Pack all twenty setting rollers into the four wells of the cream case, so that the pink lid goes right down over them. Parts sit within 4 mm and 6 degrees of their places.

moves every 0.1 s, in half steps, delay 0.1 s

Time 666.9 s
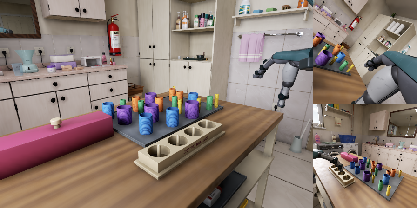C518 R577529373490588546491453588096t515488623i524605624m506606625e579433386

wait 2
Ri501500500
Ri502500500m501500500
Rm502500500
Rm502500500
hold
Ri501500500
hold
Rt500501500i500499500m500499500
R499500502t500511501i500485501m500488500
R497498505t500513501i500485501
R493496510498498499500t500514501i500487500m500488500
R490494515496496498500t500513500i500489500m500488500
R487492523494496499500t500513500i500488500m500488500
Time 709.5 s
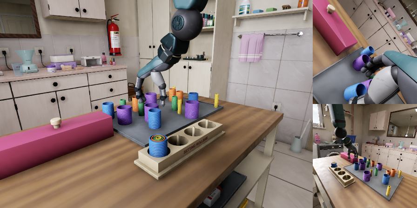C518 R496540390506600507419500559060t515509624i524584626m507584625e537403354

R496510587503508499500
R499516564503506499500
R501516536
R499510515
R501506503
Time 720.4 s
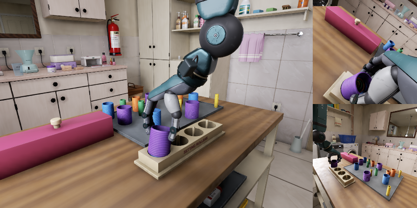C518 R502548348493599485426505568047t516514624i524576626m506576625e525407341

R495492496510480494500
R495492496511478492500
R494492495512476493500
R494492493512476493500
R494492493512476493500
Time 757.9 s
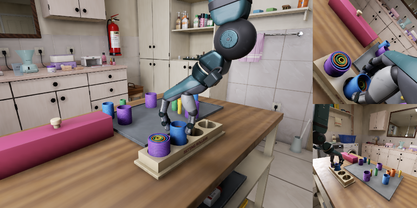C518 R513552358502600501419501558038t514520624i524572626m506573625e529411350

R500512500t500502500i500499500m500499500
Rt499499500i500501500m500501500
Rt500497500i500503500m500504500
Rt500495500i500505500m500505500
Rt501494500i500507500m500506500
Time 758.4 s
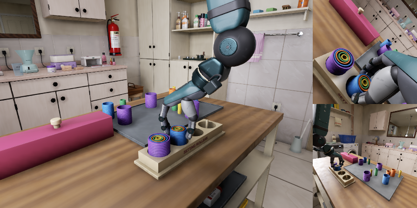C518 R513553358502600501419500558044t514516624i524575625m507576625e529413351

Rt501497500i500505500
Rm500502500
hold
hold
R500488500
R501472503t500496500i500504500m500504500
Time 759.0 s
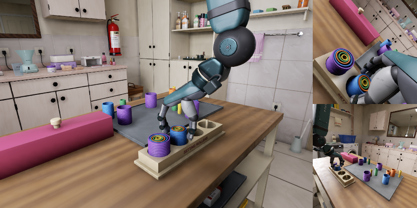C518 R513553358502600501419500558052t515513624i524580625m507580625e529412351

R502452505500502500500
R507440514500506500500
R515450543499516502500
R527468573496526503500i500501500m500501500
R534486596496532503500
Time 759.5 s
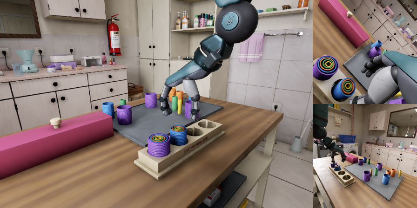C518 R516541366500600500425500567059t515510624i524584625m507584625e538400351

R538494607496536503500
R541500608498534504500
R543500609498534504500
R544500607498532504500
R544500607498530504500
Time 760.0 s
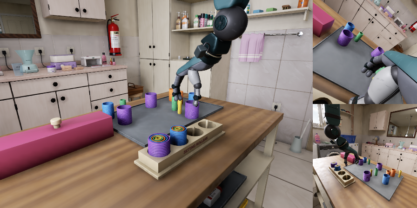C518 R525540393496600498449500586060t515509624i524584625m507584625e551400363

R542500607500528504500
R540502601500526504500
R534510583498520504500
R525516559499514502500
R514516531
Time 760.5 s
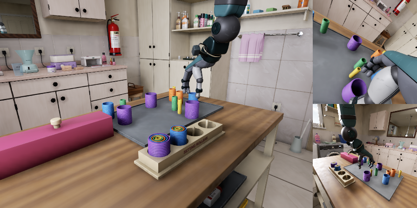C518 R533542415493600497467501594060t515509624i524584625m507584625e559405371

R507510512502502501500
R504506502
hold
R500500500500500500500
hold
R500502500
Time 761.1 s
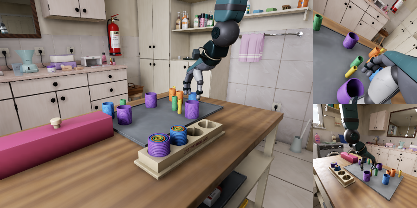C518 R534544417492600498468500595060t515509624i524584625m507584625e560406372

R501508498
R501518498
R500528500
R500532500
R500532500
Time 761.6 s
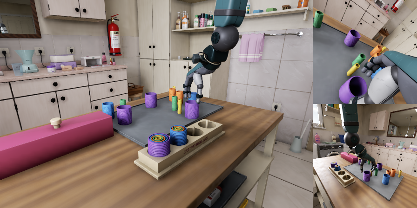C518 R534548417492600498468500595060t515509624i524584625m507584625e559409373

R500530500t500505500i500495500m500495500
R500522500
R500512500t500505500i500495500m500495500
Rt500504500i500495500m500495500
Rt500504500i500495500m500495500
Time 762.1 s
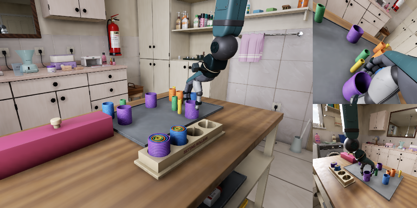C518 R534554417492600498468500595049t515514624i524579626m507579625e558415376

Rt500499500i500499500m500499500
Rt500504500i500499500m500499500
Rt501509499i499498499m500498499
hold
Rt500509499i500495499m500496499
R500490500m500495499
